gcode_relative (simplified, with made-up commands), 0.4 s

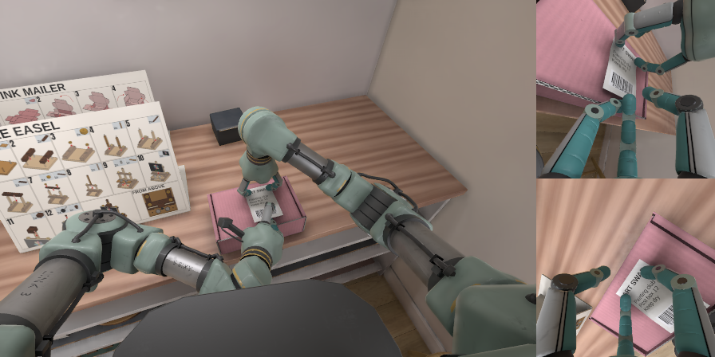R 547 -43 874, 25 4 -97, -95 -16 -26, 50, tips 0 -33 146, 28 16 146, -28 16 146. L 422 -61 876, 82 -28 -50, 47 -16 87, 19, tips 0 35 146, -1 -2 143, 10 11 135. Base. Head -8 49. Camera 99 -11 1406, 65 -9 -75, -14 -99 0

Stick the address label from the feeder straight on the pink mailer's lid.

T1 G91 G1 X0.6 Y-0.4 Z9.9 A0.0 B0.0 C0.0 S56.4
T2 G91 G1 X-3.0 Y53.6 Z10.2 A-1.3 B10.6 C-0.8 S59.3
T2 M100 (thumb) 0.0 2.0 0.1
T2 M100 (index) 40.1 -22.6 8.8
T2 M100 (middle) -43.0 -24.1 9.7
